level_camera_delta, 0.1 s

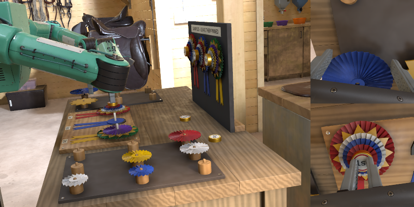R -201 331 1437, 1 100 0, 24 0 -97, 16. L -323 342 1728, 0 100 0, -10 0 -100, 104. Base. Camera 1281, -2 24 97, 100 8 0

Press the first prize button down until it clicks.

R499517499500500500500 L500500500500500500493 B500500500
